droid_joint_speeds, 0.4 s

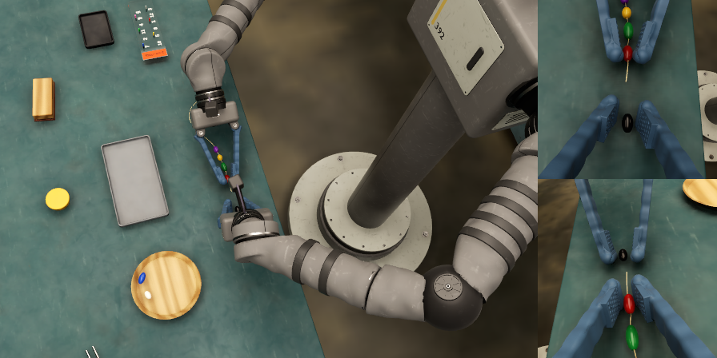R joints 48 32 -64 83 -87 57 -82, 555 16 24, 4 87 -49, 100 -4 0, 10. L joints 84 36 -109 83 -71 57 -86, 557 85 18, -8 -57 -82, -99 15 0, 19. Camera 752 478 1203, -22 -34 -92, -94 33 10

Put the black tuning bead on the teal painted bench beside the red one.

[0.00, 0.00, 0.00, 0.00, 0.00, 0.00, 0.00, 0.94, 0.01, 0.01, 0.00, 0.01, 0.00, 0.01, 0.01, 0.84]
